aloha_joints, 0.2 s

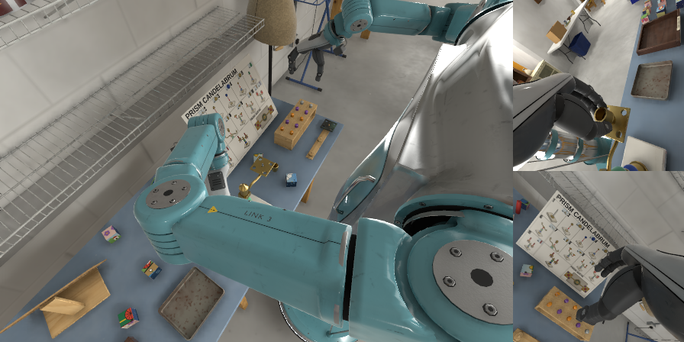R joints 7 66 -12 129 44 -72 42, 400 -340 361, 0 0 -100, 100 0 0, 72, tips 15 3 124, 24 90 125, 6 90 125. L joints 76 14 -104 72 92 -104 -162, 394 151 254, 0 0 -100, 72 -69 0, 20, tips 15 -30 124, 24 -65 125, 6 -63 125. Torso joints 500. Base. Camera 145 347 875, 31 -46 -83, -85 -52 -3
[1.323, 0.238, -1.816, 1.262, 1.604, -1.817, -2.826, 0.20, 0.015, -0.030, 0.124, 0.024, -0.065, 0.125, 0.006, -0.063, 0.125, 0.123, 1.149, -0.205, 2.249, 0.762, -1.264, 0.727, 0.75, 0.015, 0.003, 0.124, 0.024, 0.090, 0.125, 0.006, 0.090, 0.125, 0.500, 0.000, 0.000, 0.000]

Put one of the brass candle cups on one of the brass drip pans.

[1.374, 0.223, -1.910, 1.350, 1.549, -1.786, -2.966, 0.05, 0.016, -0.039, 0.122, 0.023, -0.058, 0.124, 0.006, -0.059, 0.124, 0.129, 1.145, -0.209, 2.247, 0.760, -1.268, 0.725, 0.75, 0.015, 0.004, 0.124, 0.024, 0.090, 0.125, 0.006, 0.090, 0.125, 0.500, 0.000, 0.000, 0.000]
